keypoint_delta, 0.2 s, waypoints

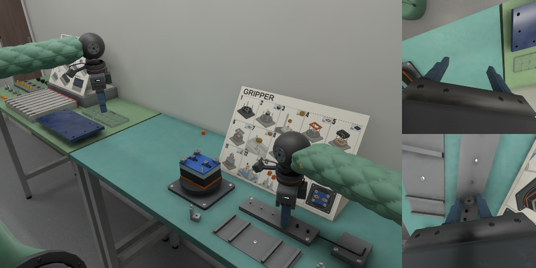R 197 606 665, 0 100 0, 35 0 94, 34. L -378 423 1087, 0 100 0, -29 0 96, 88. Camera 1487, -2 46 89, 100 5 0

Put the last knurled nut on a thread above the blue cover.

R500500500511500532488500468 L500500500
